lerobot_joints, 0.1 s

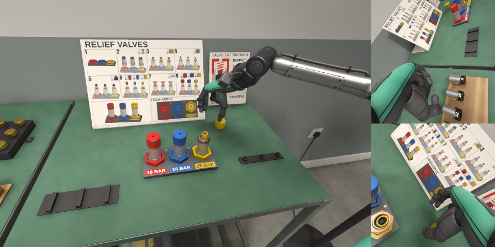R joints 110 74 -101 105 85 -53 14, 550 -301 105, -1 0 -100, 94 34 -1, 54, tips 14 12 124, 24 81 125, 6 81 125, -10 40 66, -21 39 59. L joints 115 75 -101 86 123 -71 -52, 521 361 152, 0 0 -100, -51 86 0, 13, tips 17 -27 107, 17 -67 108, 6 -43 74, -10 -41 66, -22 -40 59. Torso joints 223. Base. Head -22 31. Camera 149 -33 435, 71 -32 -63, -37 -93 6
{"right_j1.pos": 109.8, "right_j2.pos": 73.6, "right_j3.pos": -101.0, "right_j4.pos": 104.8, "right_j5.pos": 85.0, "right_j6.pos": -53.2, "right_j7.pos": 14.0, "right_grip.pos": 56, "right_thumb_x.pos": 14.4, "right_thumb_y.pos": 12.1, "right_thumb_z.pos": 124.4, "right_index_x.pos": 23.8, "right_index_y.pos": 81.1, "right_index_z.pos": 125.2, "right_middle_x.pos": 6.3, "right_middle_y.pos": 81.0, "right_middle_z.pos": 125.3, "right_ring_x.pos": -10.2, "right_ring_y.pos": 40.5, "right_ring_z.pos": 66.0, "right_little_x.pos": -21.2, "right_little_y.pos": 39.2, "right_little_z.pos": 59.2, "left_j1.pos": 115.5, "left_j2.pos": 74.5, "left_j3.pos": -101.3, "left_j4.pos": 86.2, "left_j5.pos": 122.6, "left_j6.pos": -71.0, "left_j7.pos": -51.6, "left_grip.pos": 14, "left_thumb_x.pos": 17.2, "left_thumb_y.pos": -27.0, "left_thumb_z.pos": 106.6, "left_index_x.pos": 17.2, "left_index_y.pos": -67.0, "left_index_z.pos": 107.9, "left_middle_x.pos": 6.3, "left_middle_y.pos": -43.4, "left_middle_z.pos": 73.8, "left_ring_x.pos": -9.6, "left_ring_y.pos": -40.7, "left_ring_z.pos": 65.7, "left_little_x.pos": -21.7, "left_little_y.pos": -39.6, "left_little_z.pos": 59.2, "t1.pos": 223.4, "forward.pos": 0.0, "left.pos": 0.0, "turn_left.pos": 0.0, "pan.pos": -21.8, "tilt.pos": 30.9}

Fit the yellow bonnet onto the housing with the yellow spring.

{"right_j1.pos": 110.0, "right_j2.pos": 72.7, "right_j3.pos": -104.2, "right_j4.pos": 95.7, "right_j5.pos": 97.7, "right_j6.pos": -49.6, "right_j7.pos": -8.0, "right_grip.pos": 56, "right_thumb_x.pos": 14.5, "right_thumb_y.pos": 12.0, "right_thumb_z.pos": 124.4, "right_index_x.pos": 24.0, "right_index_y.pos": 80.6, "right_index_z.pos": 125.2, "right_middle_x.pos": 6.5, "right_middle_y.pos": 80.4, "right_middle_z.pos": 125.2, "right_ring_x.pos": -10.3, "right_ring_y.pos": 40.5, "right_ring_z.pos": 65.9, "right_little_x.pos": -20.8, "right_little_y.pos": 39.3, "right_little_z.pos": 59.3, "left_j1.pos": 115.9, "left_j2.pos": 74.6, "left_j3.pos": -101.1, "left_j4.pos": 86.3, "left_j5.pos": 122.5, "left_j6.pos": -71.4, "left_j7.pos": -51.3, "left_grip.pos": 14, "left_thumb_x.pos": 17.2, "left_thumb_y.pos": -27.0, "left_thumb_z.pos": 106.6, "left_index_x.pos": 17.0, "left_index_y.pos": -66.8, "left_index_z.pos": 107.9, "left_middle_x.pos": 6.3, "left_middle_y.pos": -43.6, "left_middle_z.pos": 73.2, "left_ring_x.pos": -9.6, "left_ring_y.pos": -40.7, "left_ring_z.pos": 65.2, "left_little_x.pos": -21.5, "left_little_y.pos": -39.6, "left_little_z.pos": 59.3, "t1.pos": 220.7, "forward.pos": 0.0, "left.pos": 0.1, "turn_left.pos": 0.0, "pan.pos": -21.7, "tilt.pos": 30.9}
